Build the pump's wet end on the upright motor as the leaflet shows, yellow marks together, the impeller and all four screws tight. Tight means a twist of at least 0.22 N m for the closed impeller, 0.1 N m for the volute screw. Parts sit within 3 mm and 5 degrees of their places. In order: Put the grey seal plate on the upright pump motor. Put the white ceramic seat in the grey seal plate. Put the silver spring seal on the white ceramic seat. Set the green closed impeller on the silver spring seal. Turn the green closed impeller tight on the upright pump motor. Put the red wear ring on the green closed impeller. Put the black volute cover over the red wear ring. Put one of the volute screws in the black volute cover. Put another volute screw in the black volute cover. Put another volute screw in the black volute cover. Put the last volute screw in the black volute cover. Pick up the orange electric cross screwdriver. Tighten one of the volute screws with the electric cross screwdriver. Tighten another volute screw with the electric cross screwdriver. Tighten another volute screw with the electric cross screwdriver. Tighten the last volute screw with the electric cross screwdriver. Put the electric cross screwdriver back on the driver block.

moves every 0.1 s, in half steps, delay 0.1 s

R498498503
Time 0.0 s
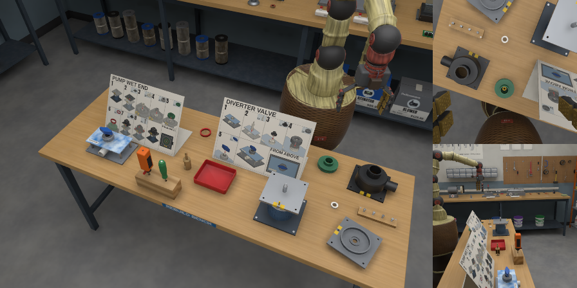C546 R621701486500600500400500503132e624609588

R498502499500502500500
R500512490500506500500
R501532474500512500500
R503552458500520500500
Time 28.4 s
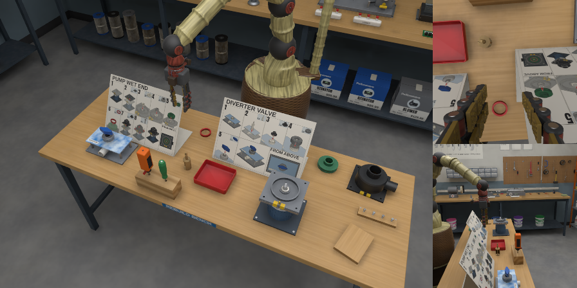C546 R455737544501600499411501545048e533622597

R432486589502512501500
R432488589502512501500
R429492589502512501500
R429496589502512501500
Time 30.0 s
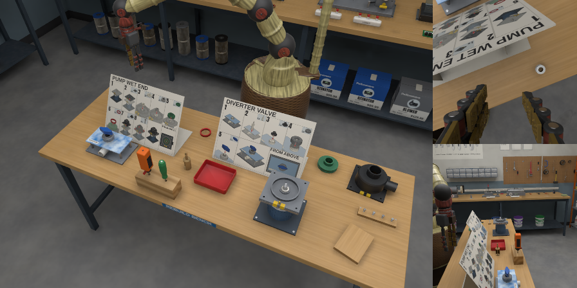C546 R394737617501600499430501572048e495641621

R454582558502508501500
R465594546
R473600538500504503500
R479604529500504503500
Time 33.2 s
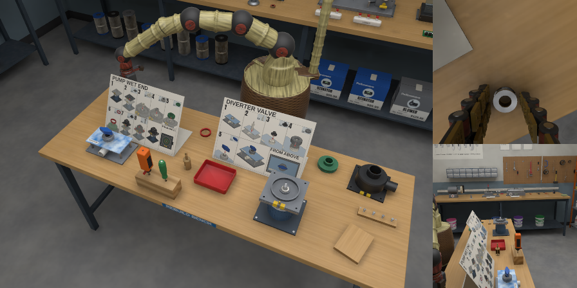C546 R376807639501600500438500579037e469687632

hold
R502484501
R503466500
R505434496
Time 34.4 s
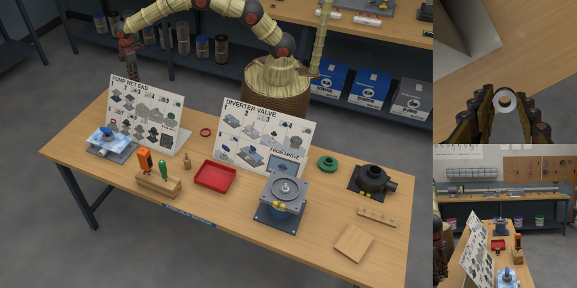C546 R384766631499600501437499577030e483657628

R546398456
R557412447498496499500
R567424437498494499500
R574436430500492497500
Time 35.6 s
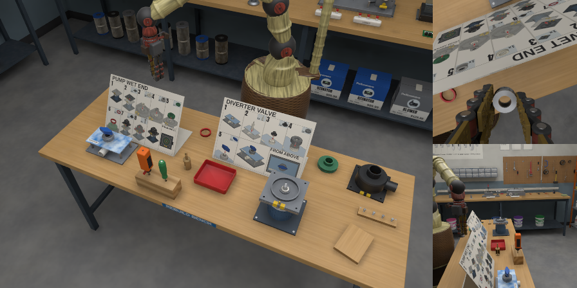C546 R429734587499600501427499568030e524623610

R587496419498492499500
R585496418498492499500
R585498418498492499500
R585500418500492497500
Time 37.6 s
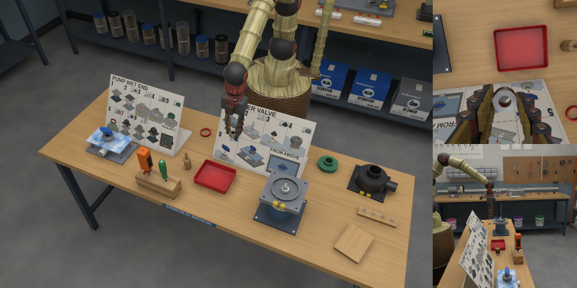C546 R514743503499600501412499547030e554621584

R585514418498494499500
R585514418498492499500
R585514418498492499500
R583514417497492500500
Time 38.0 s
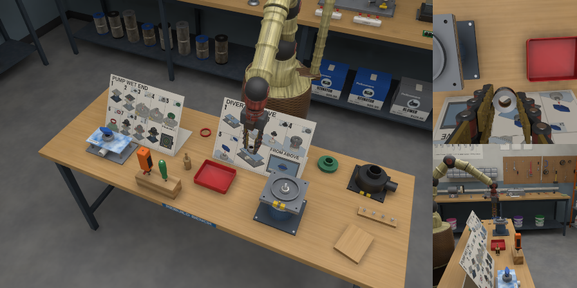C546 R534747483499600501409499542030e559627569

R583514417496492499500
R582512419497492498500
R581514420498494499500
R574524427498494499500
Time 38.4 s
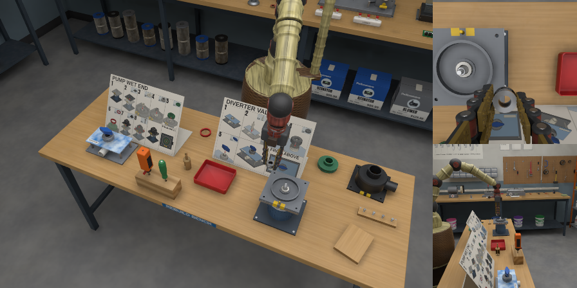C546 R551750466499600500407499537030e565634557

R562532441498494499500
R537534465
R514528488
R499516502
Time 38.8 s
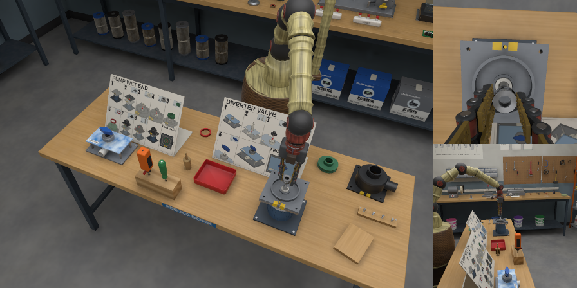C546 R562756456499600501406499534030e568639550

hold
hold
hold
hold
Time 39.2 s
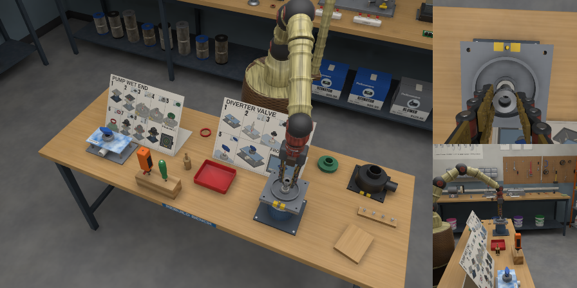C546 R562759456500600500406500534030e568640549

hold
R498496503
R495496504
hold
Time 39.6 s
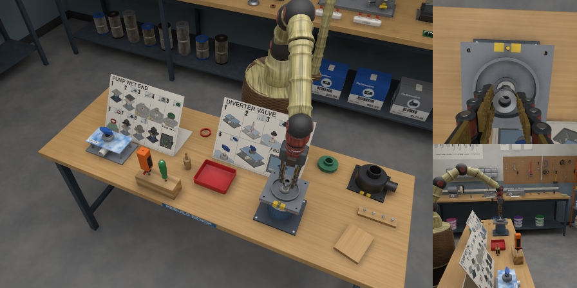C546 R562759455500600500406500534030e568640549

R498498503
hold
hold
R499498502
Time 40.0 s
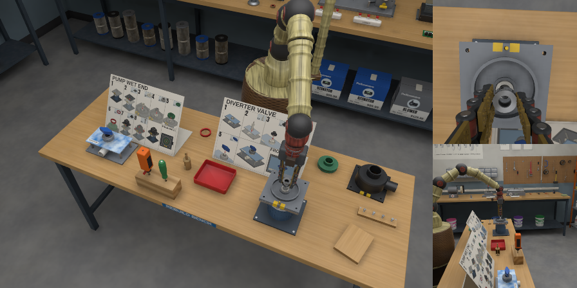C546 R562759456500600500406500534030e568640549

R498502503
R498506503501500498500
R498508503
R499508502
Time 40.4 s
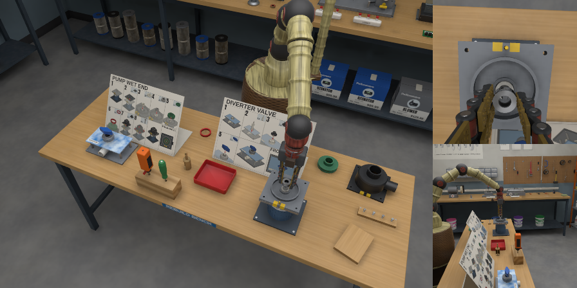C546 R561761456500600501406500534030e568641548

R500508503
R499506504
R499506504
R498508503
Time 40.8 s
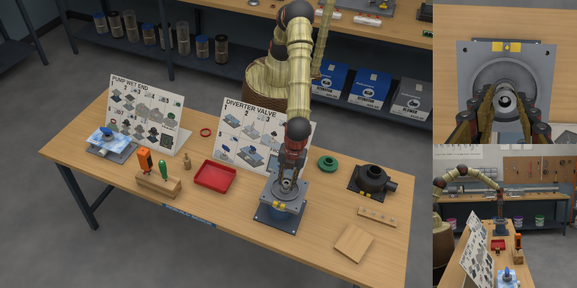C546 R562763456500600501406500534030e568642548

R499510502
R499508502
R499508502
R498506503
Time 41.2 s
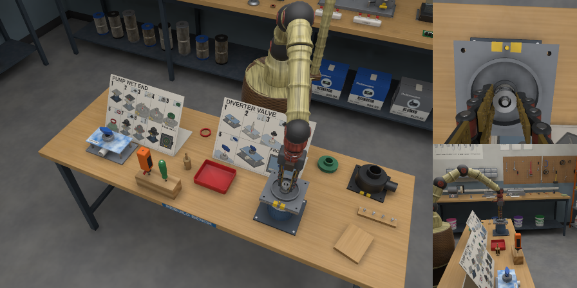C546 R562765456500600501406500534030e568643547

R498508503
R499506502
R500504503
R500500503
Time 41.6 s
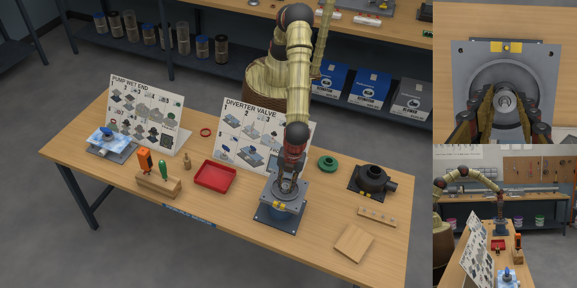C546 R561767456500600501406500534030e567644546

R500502503
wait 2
R498500503500500500511
R498498503
hold
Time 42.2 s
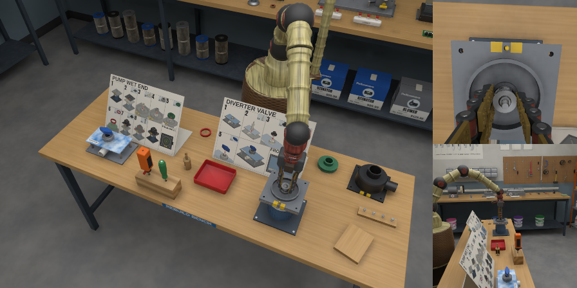C546 R562767456500600501406500534030e568644546

hold
hold
R500496503
hold
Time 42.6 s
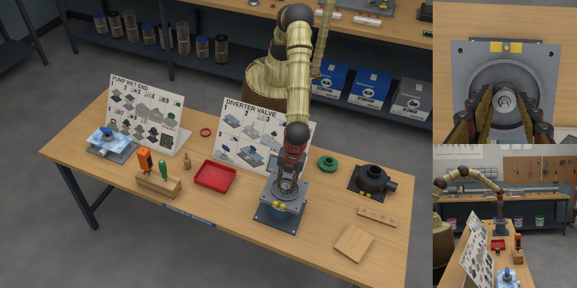C546 R561767456500600501406500534037e567644546

hold
hold
hold
R498486503
R498470503
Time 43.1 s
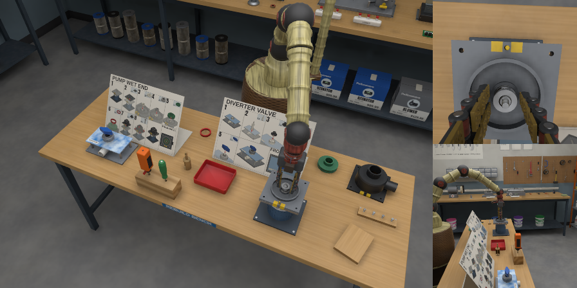C546 R562767456500600501406500534041e568644546

R499442502
R503424507500498500500
R525428527500486500500
R550448550500474500519
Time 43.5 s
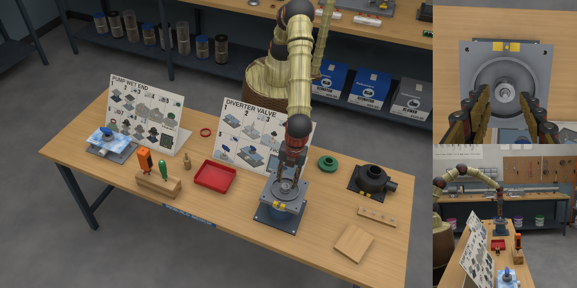C546 R562755456500600500406500533041e569637552

R569474569500466500500
R576490576500460500500
R576502579503458500500
R578504577503460500500
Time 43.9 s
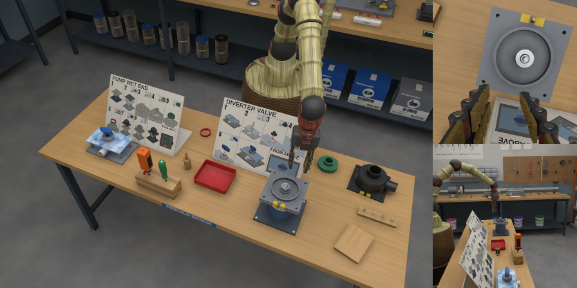C546 R575751469500600499401500511041e574630562

R576502576501460498500
R576502579501458498500
R576500579501458498500
R576502579501460498500
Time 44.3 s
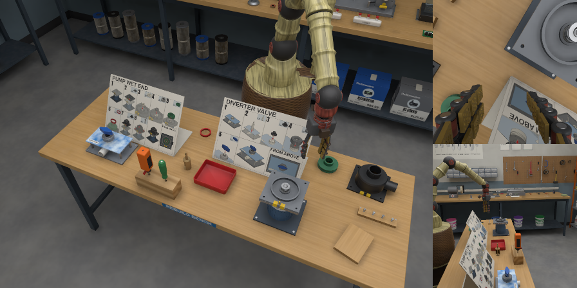C546 R593752487499600500403499477060e581624575

R576502579501460498500
R576506576501460498500
R571522573501462498500
R566544566501466498500
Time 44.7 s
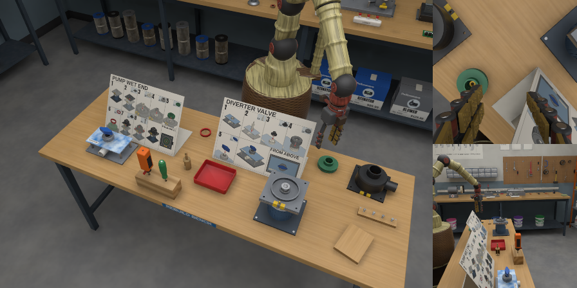C546 R608753501499600500412499453060e585621583

R554568555502472497500
R542586545502476497500
R530598531501482498500
R521600525501488498500
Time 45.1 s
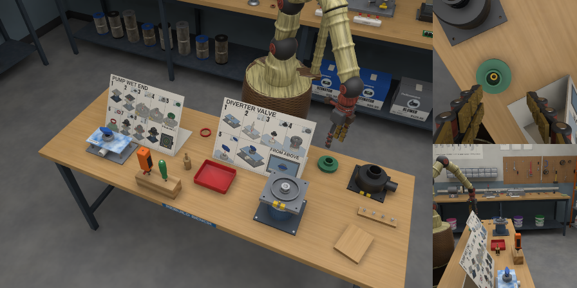C546 R620767513500600500424500435060e591624582

R513594519500492497500
R508584513
R503560507498498499500
R500536503
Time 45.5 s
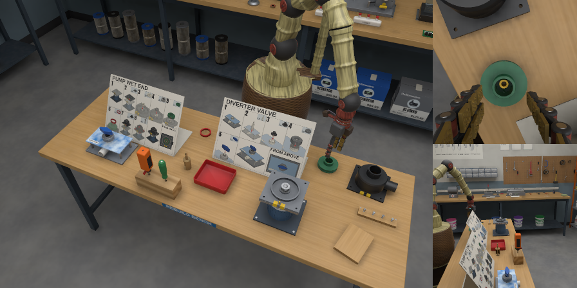C546 R624789517500600501428500430060e598634571

R500514500
hold
hold
hold
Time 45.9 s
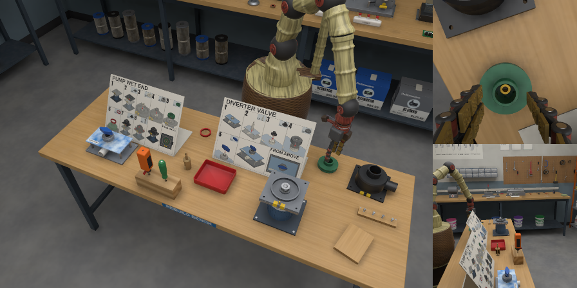C546 R624792517500600500429500430060e599636570

R496506502
R495518504
R495530504
R495534504498500499471
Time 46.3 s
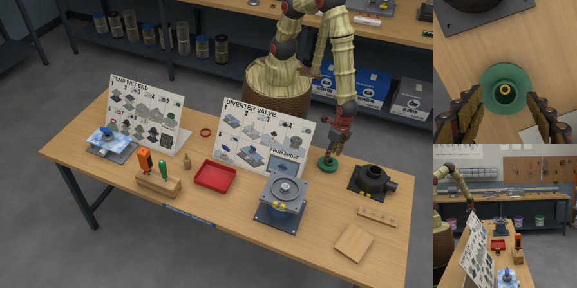C546 R624795517500600500429500430060e600638567

R498530503
R498520503
R499508502
R498502503
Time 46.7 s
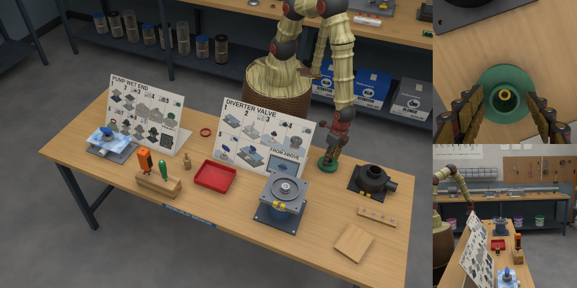C546 R623801517500600500429500430053e601641565

hold
hold
hold
R499484502
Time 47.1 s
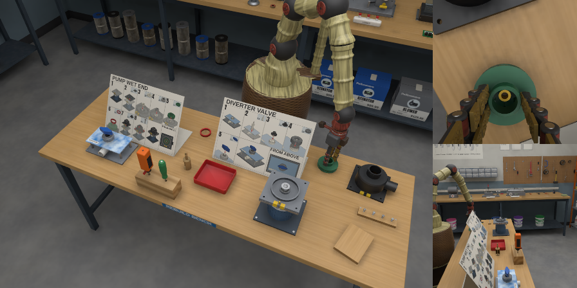C546 R623801517500600500429500430042e601641565

R499466502
R497436500500498500500
R494410498
R492390494500494500500
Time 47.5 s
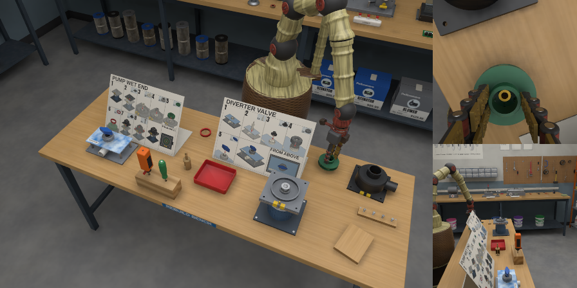C546 R623793517500600500429500429042e597634571

R490382493502492501500
R489382492502492501500
R488380489502492501500
R487380491502492501500
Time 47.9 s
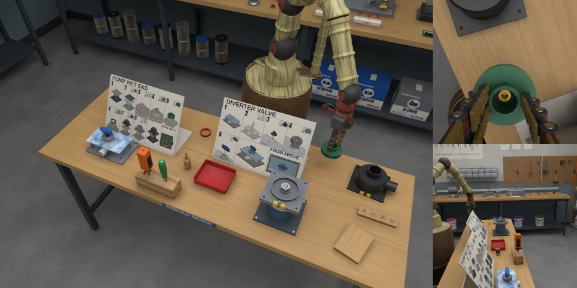C546 R621769516500600500433500426042e591623584

R489380492500490500500
R489380492500490500500
R486380488502490501500
R476386478502482501500
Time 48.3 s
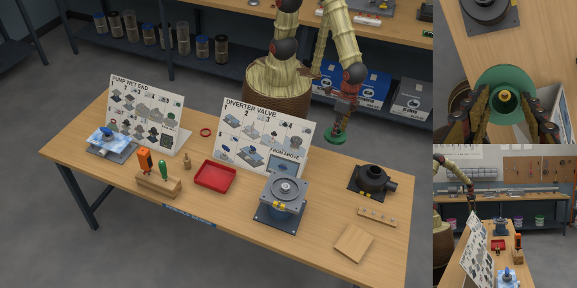C546 R619745514501600499439500421042e585616595

R463402466502468501500
R444438448502450501500
R430476433500438500500
R421506424500430500500
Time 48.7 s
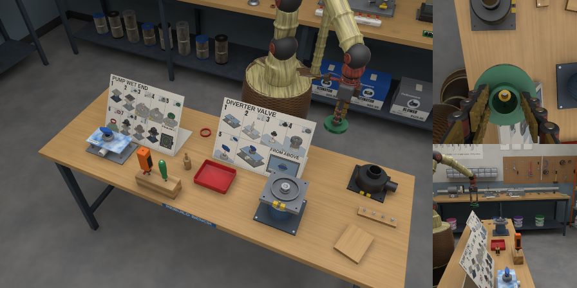C546 R613729507500600500457500409042e582614596

R421516424499430502500
R422524427498430503500
R421526429496428502500
R421528429497428500500
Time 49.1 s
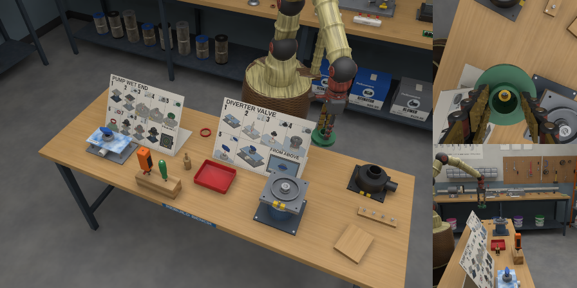C546 R597732491500600502506501400042e580618584

R422530427497430500500
R420530426499430502500
R420530426499428502500
R422530427497428500500
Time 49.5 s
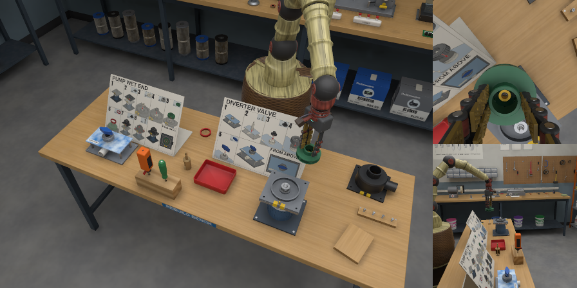C546 R581739475500600501555501416042e576625570

R423532428497430500500
R430536436497438500500
R443542449497450500500
R465540470497470500500
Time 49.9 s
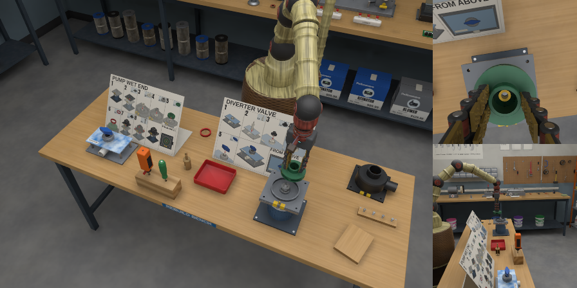C546 R564747458500600501590500457042e569636553

R485532490497488500500
R497514500
R500502503499498502500
hold
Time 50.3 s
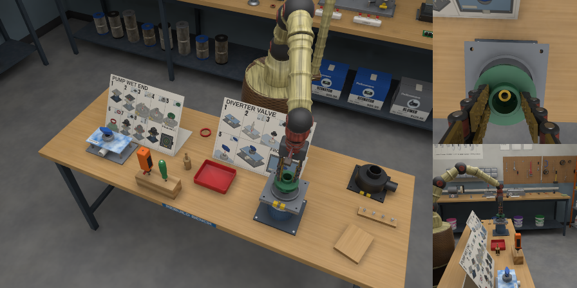C546 R561753456500600500594500465042e568638551

R499498502
R499500502
R499502502
R500504503
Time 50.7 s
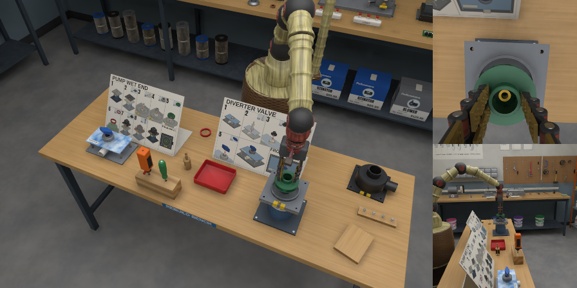C546 R561753456500600500594501466042e568638551

R499504504
R498506503
R499506502
R499506502
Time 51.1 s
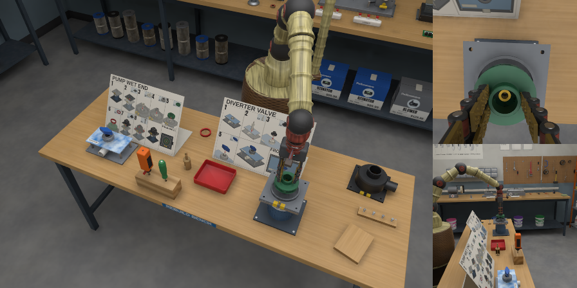C546 R562755456500600500594501466042e568639550

R499502502
R499500502
R499502502
hold
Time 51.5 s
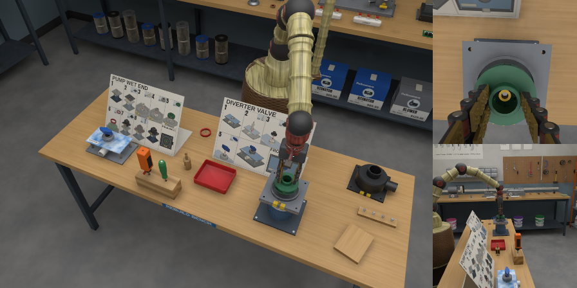C546 R562756456500600500594500466042e568639550

R499504502
hold
R499496502
hold
hold
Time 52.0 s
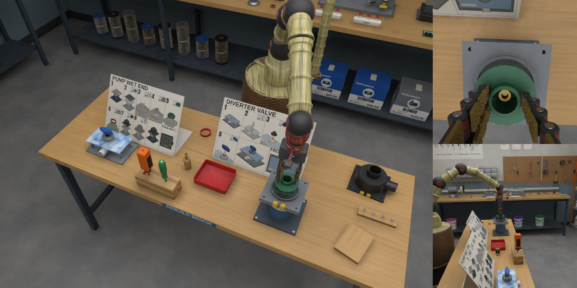C546 R562756456500600500594500466042e568639550

hold
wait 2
R499496502498548499500
R499498502498594499500
R499498502498612499500
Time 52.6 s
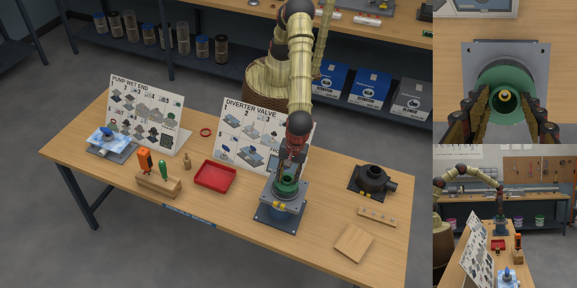C546 R562756456500600500589500455042e568639550

R499498502498612499500
R499498502498614499500
R499498502497614500500
R499498502497614500500
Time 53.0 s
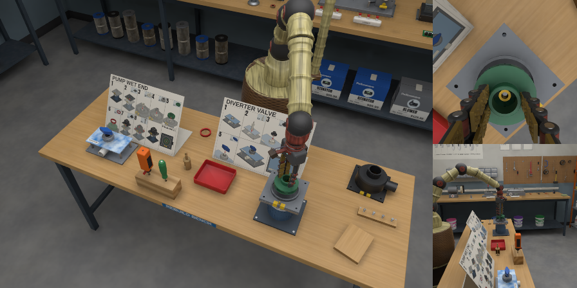C546 R561756456500600501517501401042e568640549

R499498502497614500500
R499498502497614500500
R499498502497614500500
R499496502497614500500
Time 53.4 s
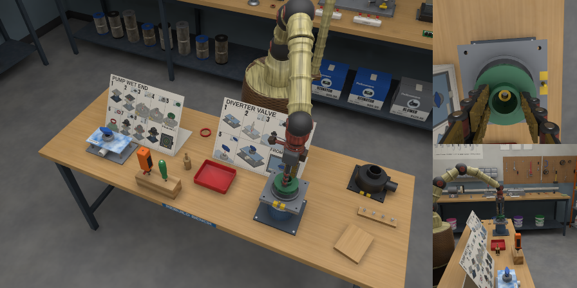C546 R561756456500600501447501415042e568640549

R500496503497614500500
R500496503497614500500
R499496502499614502500
R499496502499614502500
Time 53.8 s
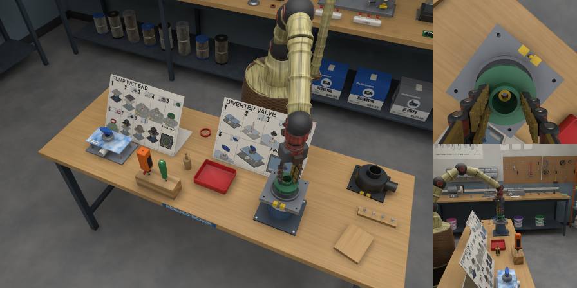C546 R561756456500600500402500482042e568639550

R499496502499614502500
R499496502499614502500
R499496502499614502500
R499496502500614500500
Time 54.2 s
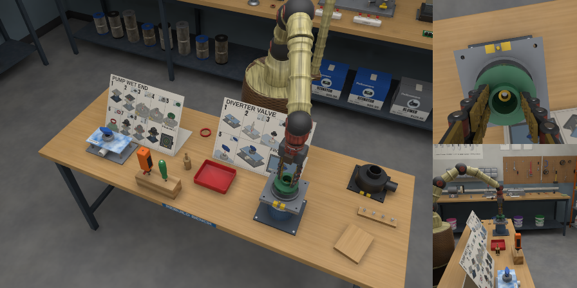C546 R561756456500600500427500568042e568639550

R499496502500614500500
R499496502500614500500
R499496502500614500500
R499496502499614502500
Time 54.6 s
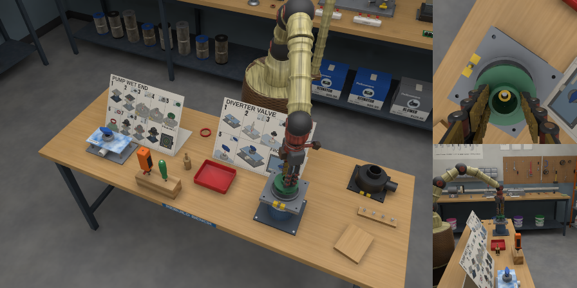C546 R561757456500600500501500600042e568640550

R499496502499614502500
R499496502498614499500
R499496502497614500500
R499496502499614502500
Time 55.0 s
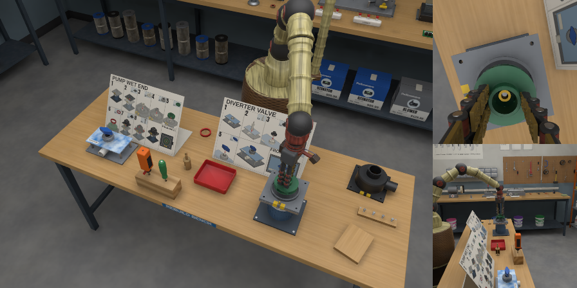C546 R561757456500600501568500574042e568640550

R499498502500606500510
R499498502499568502508
R499498502499526502500
hold
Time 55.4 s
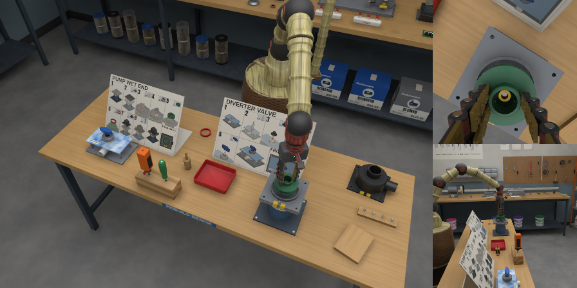C546 R562757456500600500599500513042e568640550

hold
R500496503500500500500
R499496504500492500500
R499496504500454500500
